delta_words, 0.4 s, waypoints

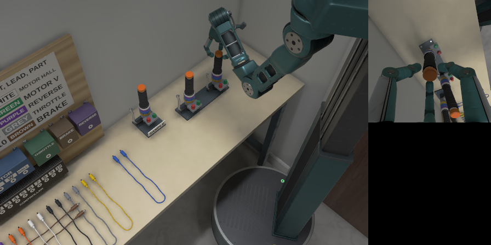R 137 1105 1123, 1 100 0, -25 0 -97, 42, tips 0 -29 152, 25 15 152, -26 15 152. Base. Camera 1338, -1 82 57, 100 1 0

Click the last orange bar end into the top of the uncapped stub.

R up 20 near 2 tipaway 1 tipleft 1 open 8t500494500i506504500m495503500 B500500500
